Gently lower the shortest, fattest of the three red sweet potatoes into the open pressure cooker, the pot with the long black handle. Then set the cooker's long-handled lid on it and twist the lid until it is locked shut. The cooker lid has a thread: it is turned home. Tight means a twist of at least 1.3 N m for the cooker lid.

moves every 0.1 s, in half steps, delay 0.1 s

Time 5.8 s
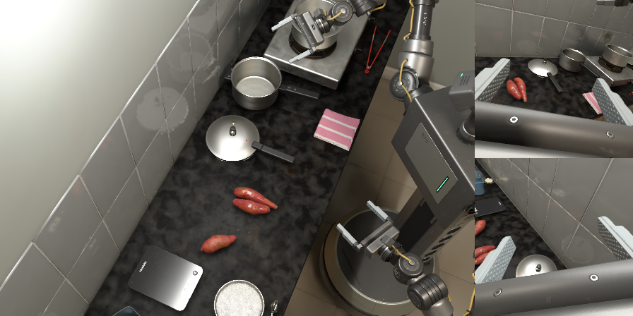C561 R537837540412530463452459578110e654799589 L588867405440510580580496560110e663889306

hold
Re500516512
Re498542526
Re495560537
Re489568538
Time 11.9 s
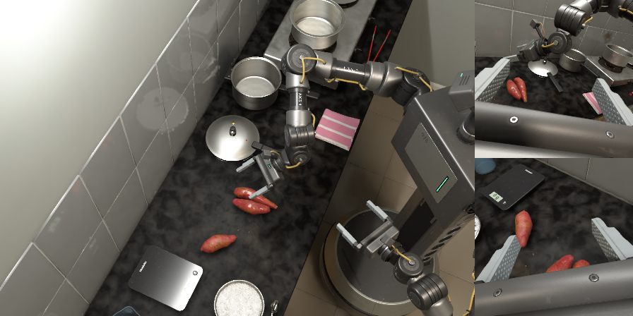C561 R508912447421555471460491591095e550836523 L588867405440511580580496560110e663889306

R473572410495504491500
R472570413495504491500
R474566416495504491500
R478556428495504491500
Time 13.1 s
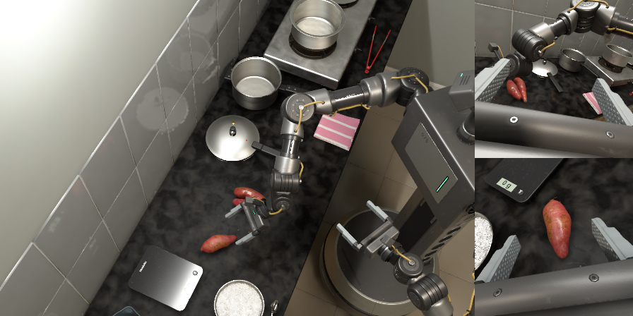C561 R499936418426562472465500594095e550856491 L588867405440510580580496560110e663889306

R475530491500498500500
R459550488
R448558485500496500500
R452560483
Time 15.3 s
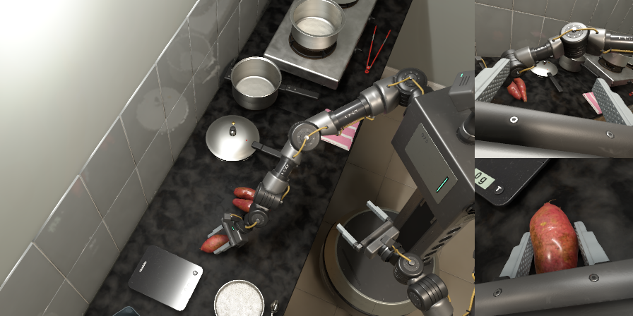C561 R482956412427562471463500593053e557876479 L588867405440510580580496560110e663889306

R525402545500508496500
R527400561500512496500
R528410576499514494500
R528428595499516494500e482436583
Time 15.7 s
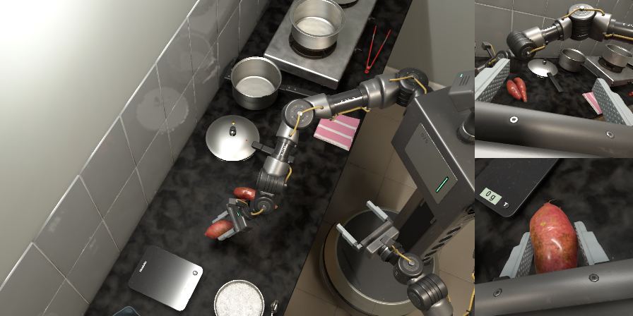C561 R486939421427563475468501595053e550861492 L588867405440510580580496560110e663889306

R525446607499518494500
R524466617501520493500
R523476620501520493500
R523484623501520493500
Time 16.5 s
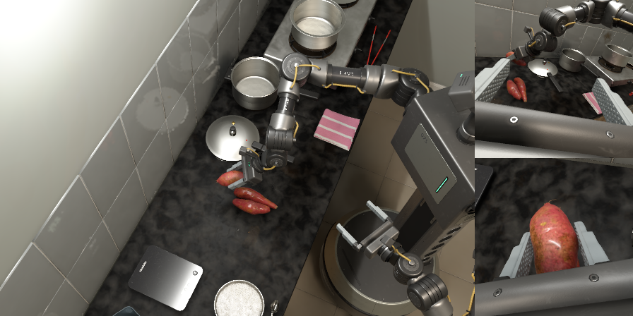C561 R496925465429570492493503600053e549848526 L588867405440510580580496560110e663889306

R525486623501520493500e523486586
R524484622501520493500e531484588
R524484622501520493500e536484590
R524486622501520493500e540486588
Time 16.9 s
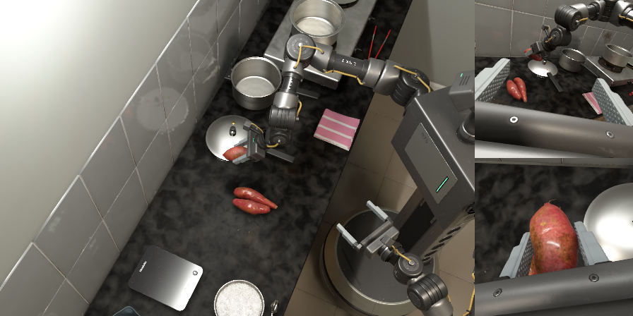C561 R501922489432573501506504600053e554845544 L588867405440510580580496560110e663889306

R525486623501520493500e545490589
R525486623501520493500e549494587
R526488621498520492500e556496588
R525488619499518494500
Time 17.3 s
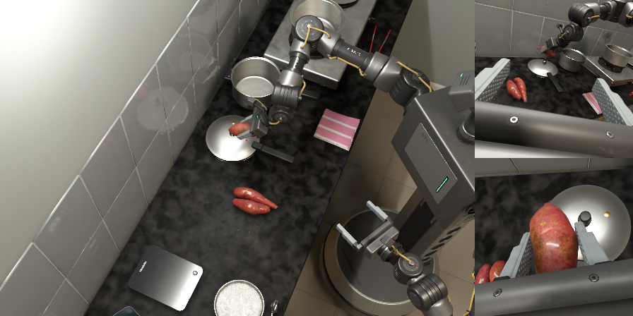C561 R506920513436577510520503598053e563843561 L588867405440510580580496560110e663889306

R526490621501518493500
R526492621501518493500
R525496619501518493500
R527500618499516494500
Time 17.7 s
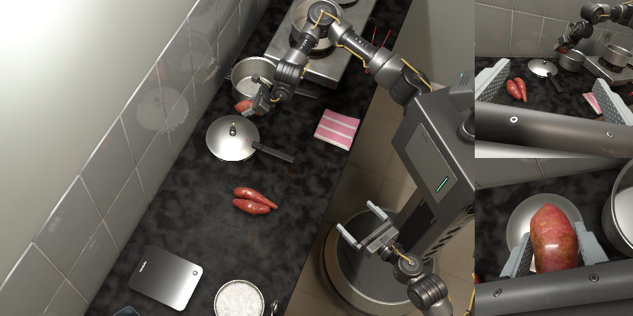C561 R512918537442580517532503595053e576844578 L588867405440510580580496560110e663889306

R528502620500516496500
R528504620500516496500
R528506615502516495500
R526508604502514495500
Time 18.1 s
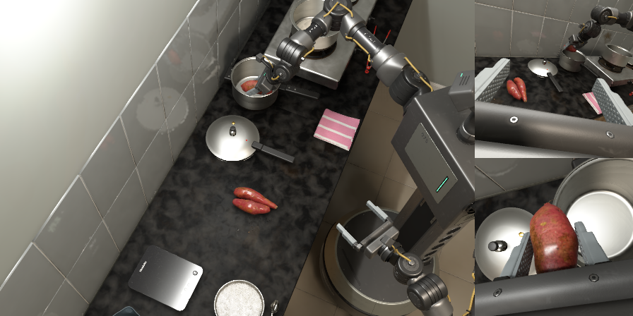C561 R517918561447582523542502591053e591849591 L588867405440510580580496560110e663889306

R522506589500512496500
R516504566501508497500
R511502544501506497500
R505502522
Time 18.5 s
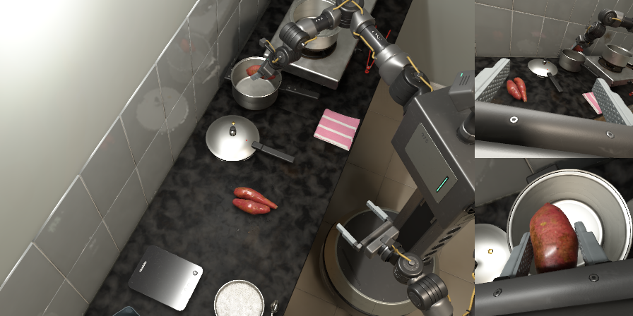C561 R522920579452584527549500587053e602852597 L588867405440510580580496560110e663889306

R503500505
R502498499
hold
hold
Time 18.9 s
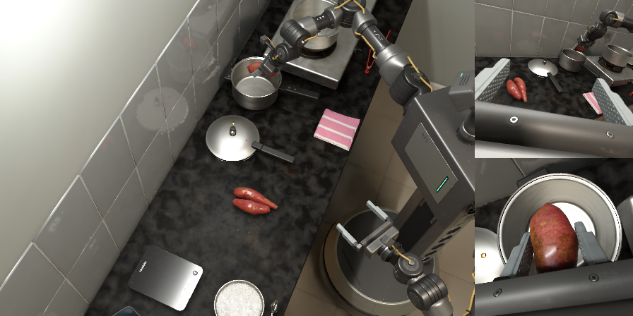C561 R523920582453584528551499586053e604853598 L588867405440510580580496560110e663889306

hold
R493520504496500497500
R483542507493500492500
R474570515492500486500
R468588516491500484500
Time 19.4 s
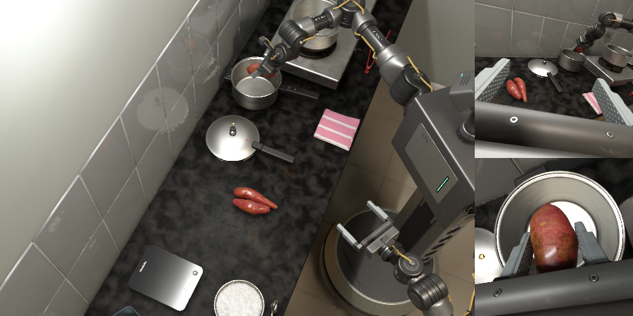C561 R521924583455586526551500586053e602853597 L588867405440510580580496560110e663889306

R474598515492500486500e448502472
R483594510494498490500e452502472
R491582505496498493500
R498570501497500495500
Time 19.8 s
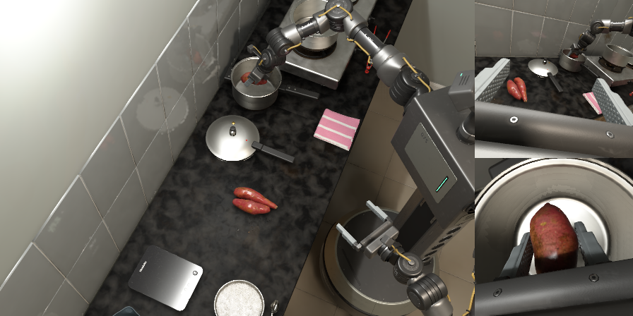C561 R516943586464591521551500586053e593853592 L588867405440511580580496560110e663889306

R503554501
R502540499e491518491
R500528500
R502522499
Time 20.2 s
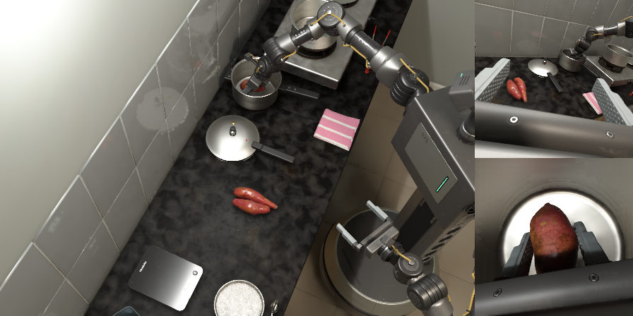C561 R515954586466592520551500586053e588856588 L588867405440510580580496560110e663889306

R500512500
hold
hold
R501506502
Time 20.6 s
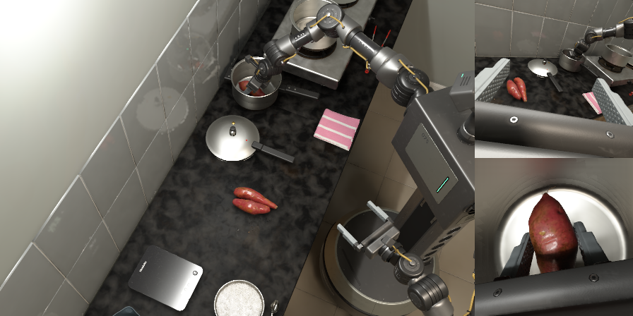C561 R515957586466592520551500586053e587857588 L588867405440510580580496560110e663889306

hold
R501506502499500498520
R500500500500500500500
R500498500
R500496500
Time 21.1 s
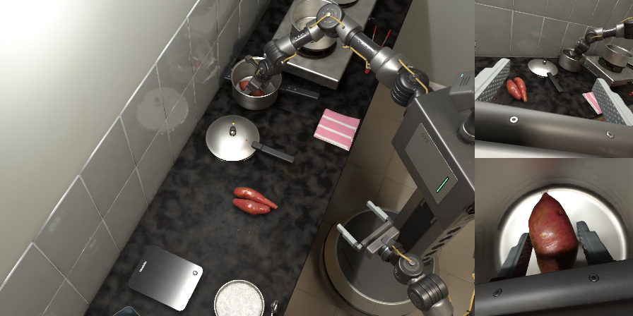C561 R515957586466592520551500586066e587857588 L588867405440510580580496560110e663889306

R502494499
hold
hold
hold
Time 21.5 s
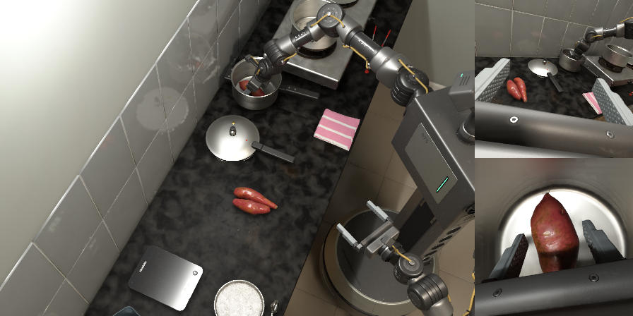C561 R516956586466592520551500586073e588857588 L588867405440510580580496560110e663889306

hold
hold
hold
R500498500 L502498499
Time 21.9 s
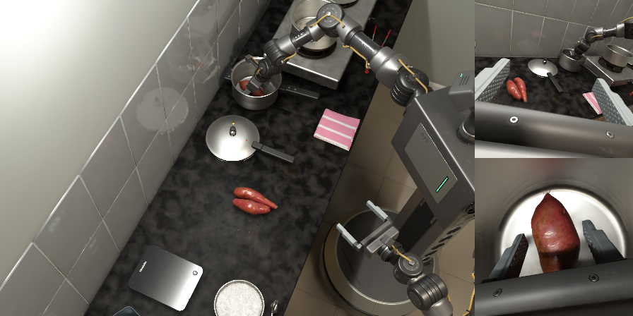C561 R516956586466592520551500586073e588857588 L588867405440510580580496560110e663889306

R500490500e500488500 L500488500e500488500
R500474500e500474500 L500474500e500472500
R500458500e501460502 L500458500e500458500
R502444499e504452503 L502446499e497448499
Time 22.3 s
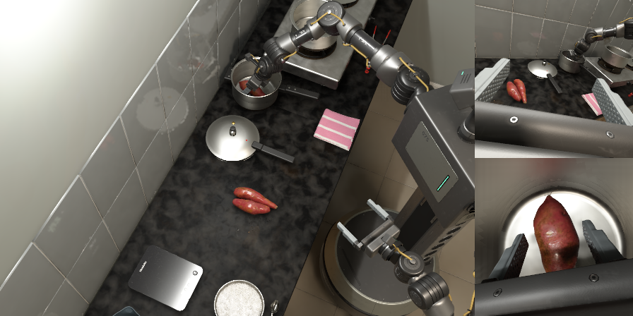C561 R515953586466592520551500586073e588854588 L588864405440510580580496560110e663887306

R503442501e504448503 L502442499e495444498
R500448500e501454502 L500448500e497452499
R500456500e500456500 L500454500e500456500
R500458500e499454498 L500456500e501456502
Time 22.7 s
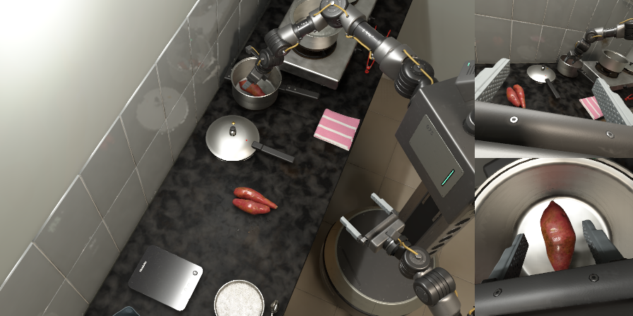C561 R516942586466592520551500586073e588845589 L588853405440510580580496560110e662877305

R500454500e499452498 L500456500e502454499
R500454500e500454500 L500456500e500454500
R502462499e496458497 L502462499e503460501
R502478499e495468496 L502478499e506474503
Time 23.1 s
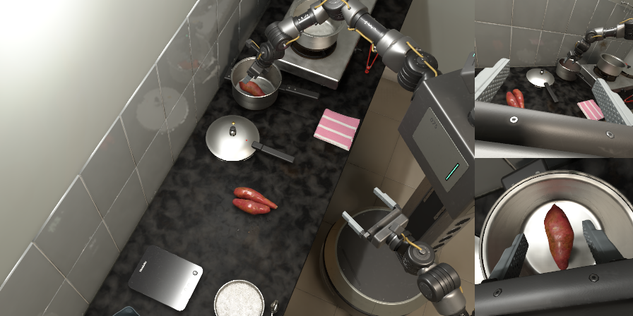C561 R516933586466592520551500586073e588836589 L588844405440510580580496560110e662867305

hold
hold
hold
hold
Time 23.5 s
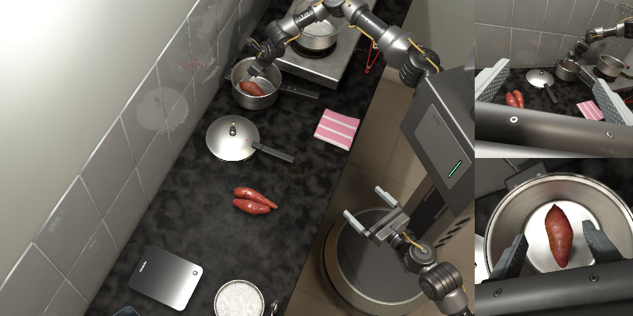C561 R516931586466592520551500586073e588832588 L588842405440511580580496560110e663864306

hold
R507474496501500502500
R518452492503498505500
R543440483505494509500
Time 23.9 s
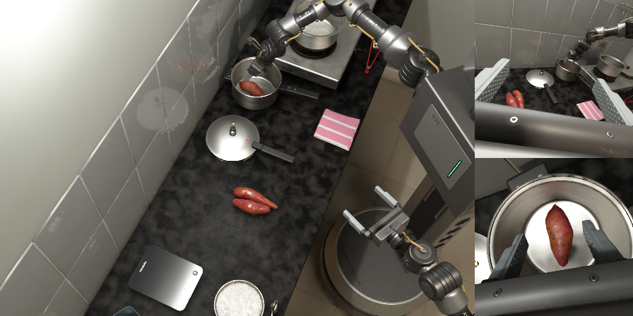C561 R516928585465591521551500586073e589831589 L588842405440510580580496560110e663864306

R569446475506492515500
R588464469508492518500 L503498501
R598484466509490520500
R601496464509490520500
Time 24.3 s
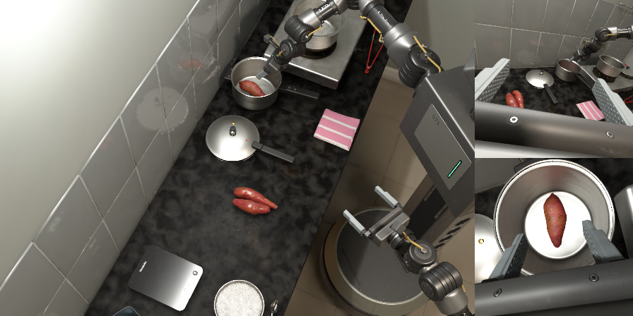C561 R530919580454586523546501589073e604830598 L588842405440510580580496560110e663864306

R601498464509488520500
R600498462510488522500e597510526
R595500465509490520487e604522522
R569502475506494515500e588530515
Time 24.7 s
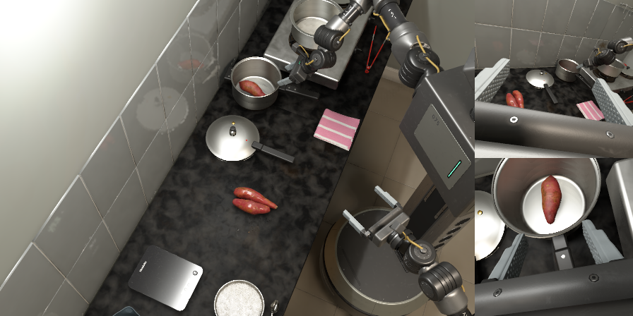C561 R550919572441577525539500592073e622832604 L588842405440510580580496560110e663864306

R539506488503496510500e565532505
R517510490501496506500e531518501
R510510490500496504500e496492500
R512506493500496504500e465472499
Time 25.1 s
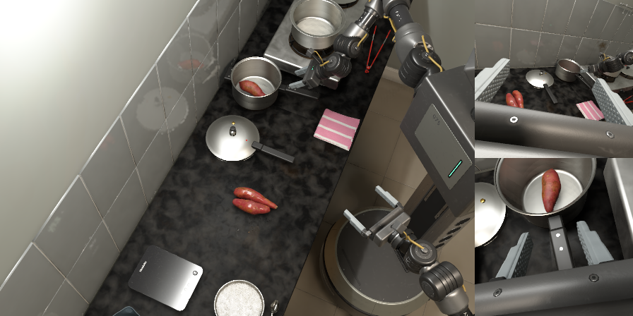C561 R558920569435572525536500593060e635837605 L588842405440510580580496560110e663864306

R512502493501496506500e428466494
R516504496504496507500e400476480
R518508495503498505500e384504473
R518512495501500506500
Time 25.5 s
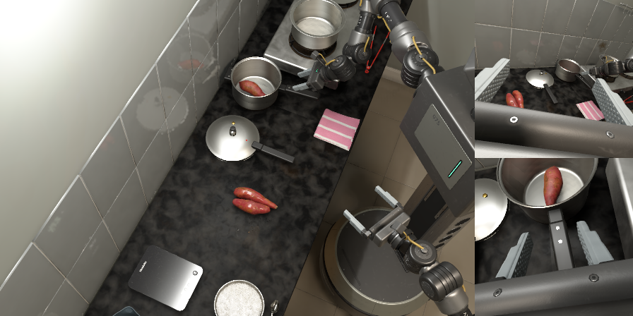C561 R562921568432570524533500594060e622831604 L588842405440510580580496560110e663864306

R516514496502500508500
R510508501
hold
hold
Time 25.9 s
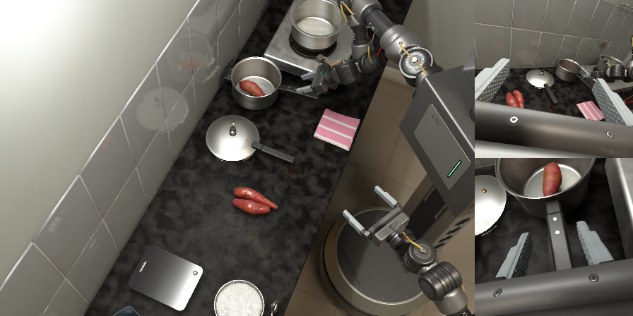C561 R565923567430567524533500594060e605839598 L588842405440511580580496560110e663864306

hold
hold
hold
hold
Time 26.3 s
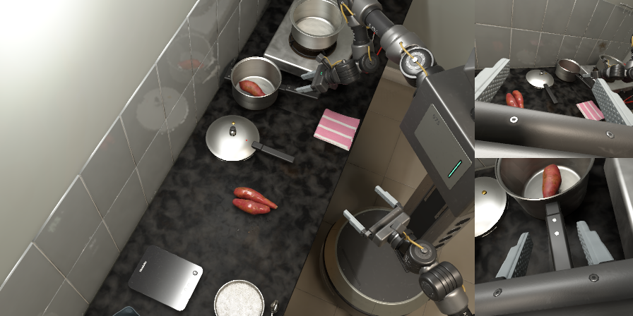C561 R565923567430567525533500594060e604839597 L588842405440510580580496560110e663864306

R497500499
hold
hold
hold
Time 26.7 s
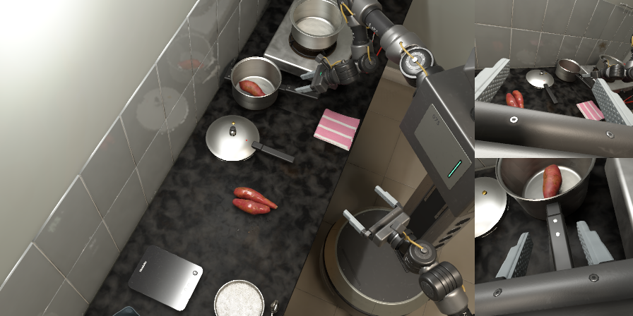C561 R564923567430567525533500594060e604839597 L588842405440510580580496560110e663864306

R488522502
R475546509500498500500e503500501
R464562513e503504501
R464562518e499508498
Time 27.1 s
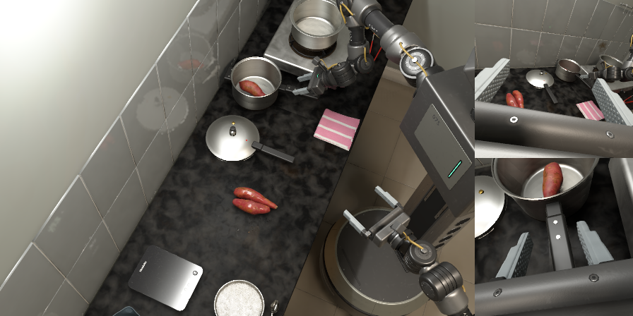C561 R561929568429566524532500595060e604839597 L588842405440510580580496560110e663864306

R468550513e491506496
R477534508499500498460e495506496
R487518501499500498460e500502500
R496508500500500500460e504502503
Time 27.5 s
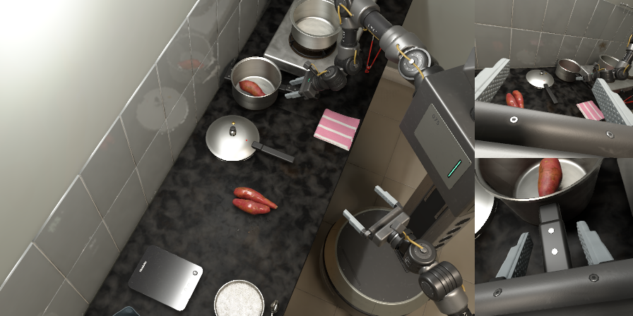C561 R555938571430567524532500595060e603841596 L588842405440510580580496560110e663864306

R500500500500500500460e503502501
R501500502500500500460
R500500500500500500468
hold
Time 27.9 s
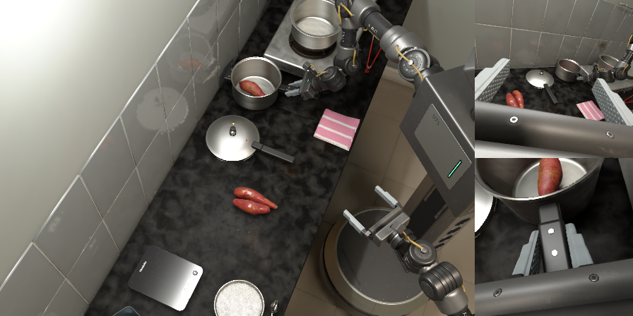C561 R555939571429567524532500595032e603842596 L588842405440510580580496560110e663864306

hold
hold
hold
hold
hold
R503500501
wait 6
Re509502504
hold
R501500497500502500500
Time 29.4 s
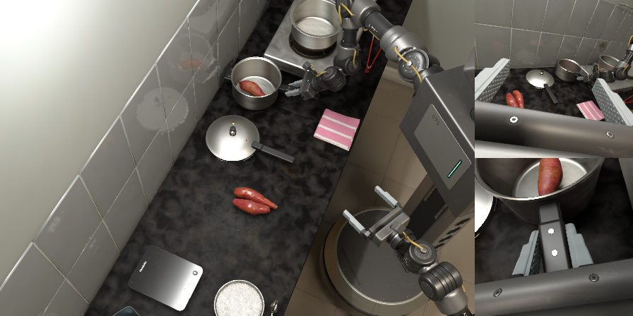C561 R555939571429567524532500595032e604842597 L588842405440510580580496560110e663864306

R498500492500508500500e501514497
R495500482500516500500
R489500472500524500500
R483500466500530500500
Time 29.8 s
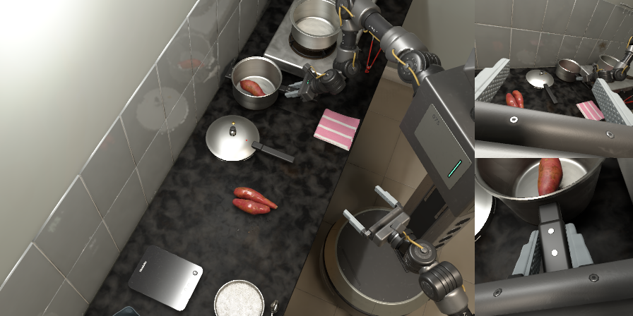C561 R554939569431567529539500592032e604844596 L588842405440510580580496560110e663864306

R481500465500530500500
R480498468500526500500e486530483
R480498472500520500500e507538492
R486498483500516500500e529544502
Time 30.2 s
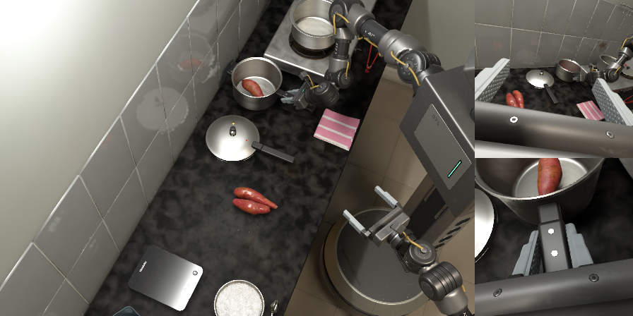C561 R551939562439567542556500583032e600851592 L588842405440510580580496560110e663864306

R492498493500512500500e531540503
R495496498500510500500e521528500
R495496498e506516499
hold
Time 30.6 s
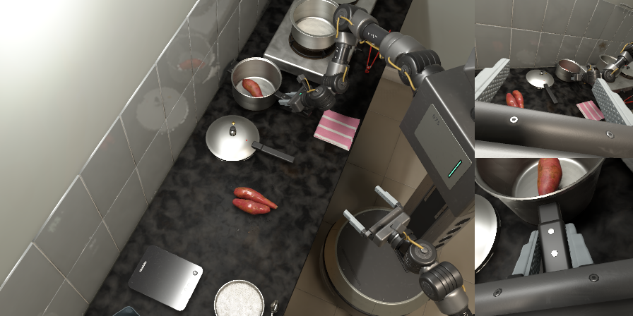C561 R549939560442567546562500578032e604859592 L588842405440510580580496560110e663864306

hold
R502498499
R502498499500502500500
hold
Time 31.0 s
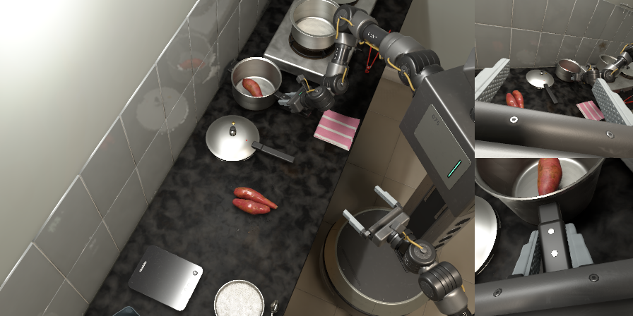C561 R549939560442567547563500578032e605860592 L588842405440510580580496560110e663864306

R502502499500500500500
hold
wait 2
R500498500500500500528
hold
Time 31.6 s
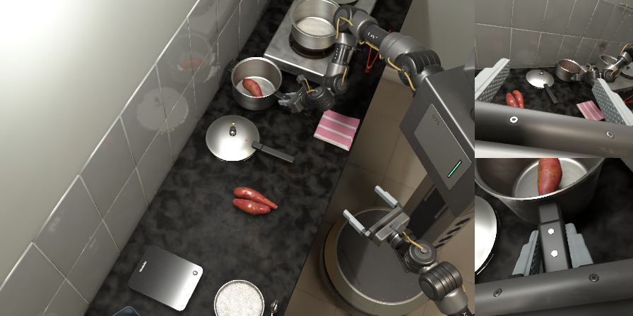C561 R549939560442567547563500578032e605860592 L588842405440510580580496560110e663864306

R500496500
R500490500
R501472497
R500450491500498500500
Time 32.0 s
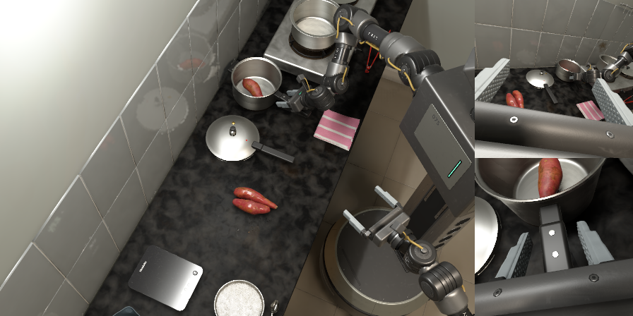C561 R549938560442567547563500578060e605860592 L588842405440510580580496560110e663864306

R493440463500494500500
R487444432501492502500
R480468403502488503500
R477494389503486505500
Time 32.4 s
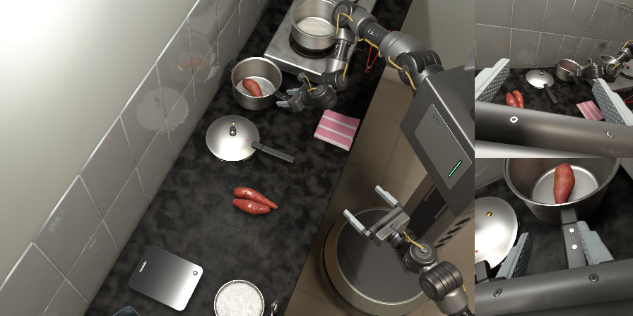C561 R547927551440566544560500580060e603856592 L588842405440510580580496560110e663864306

R477516385502484503500
R479526384502484503500
R482534389502486503500
R482540393502486503500
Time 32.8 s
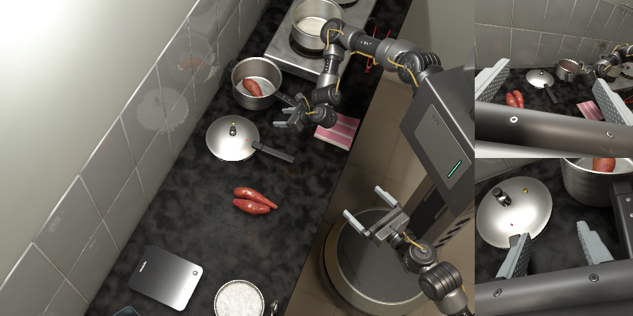C561 R543929531434564540552500585060e594868581 L588842405440510580580496560110e663864306

R482542407502488503500
R485540419501490502500
R491532443501492502500
R495522462
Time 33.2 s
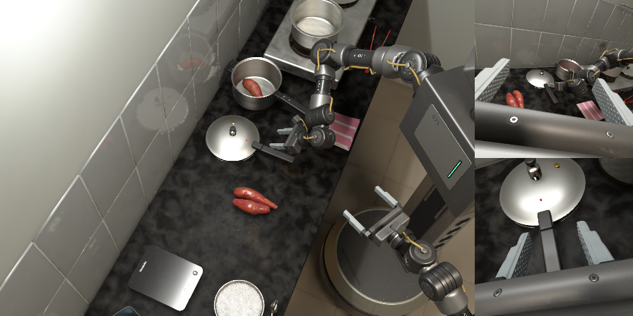C561 R539938510429562535544500590060e585878566 L588842405440510580580496560110e663864306

R496510481
hold
hold
R501500502500498500500
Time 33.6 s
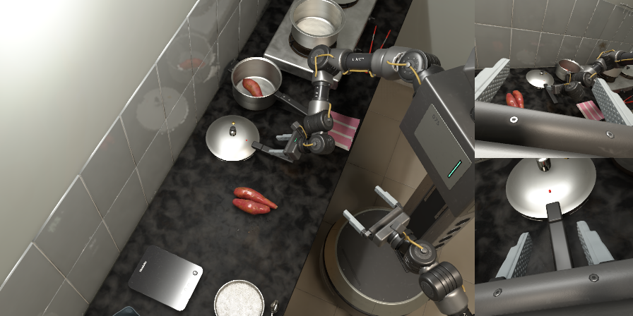C561 R538940507429561534543500590060e582881561 L588842405440510580580496560110e663864306

hold
R500500500
hold
R495508503500500500496
R482524508
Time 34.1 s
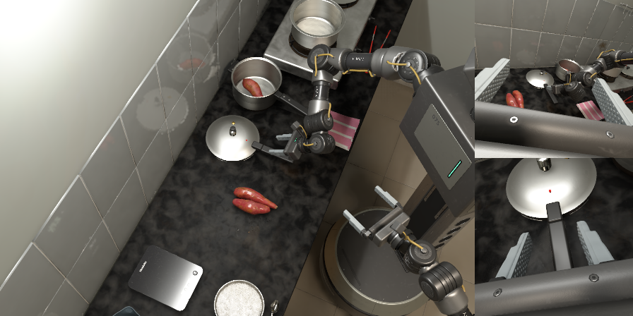C561 R538940507428561533542500591060e582880561 L588842405440510580580496560110e663864306

R469542515
R460556518
R456556520
R461550517
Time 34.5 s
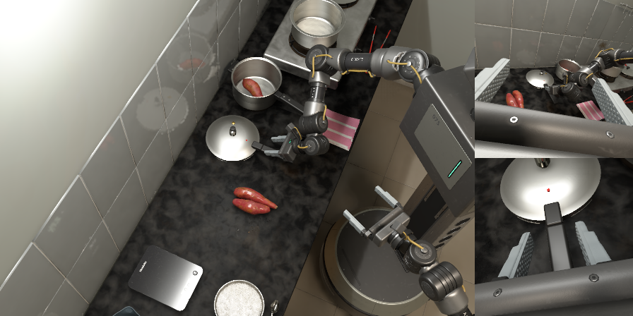C561 R533947509428561533542500591056e579879559 L588842405440510580580496560110e663864306

R471538514
R480528509
R486518508499500498460
R494508506499500498460
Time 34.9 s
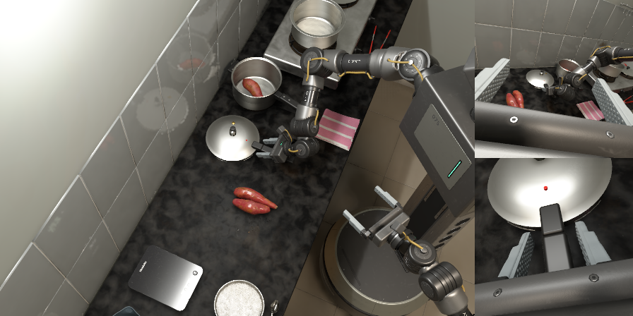C561 R526956512428561533542500591056e574876555 L588842405440510580580496560110e663864306

R497502502500500500460
hold
R500500500500500500460
R500500500500500500468
